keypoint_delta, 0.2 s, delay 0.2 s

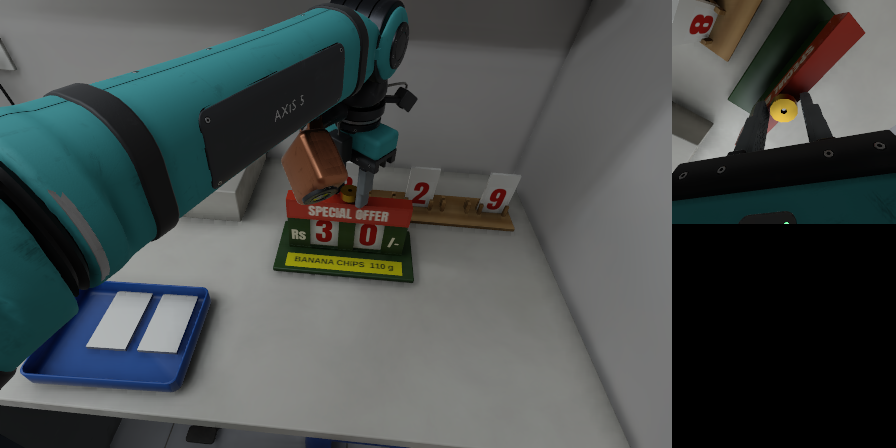R 36 356 448, 0 100 0, 74 0 -68, 38. Camera 497, 3 69 72, 100 -4 0

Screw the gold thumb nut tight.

R499500500518500490485500510
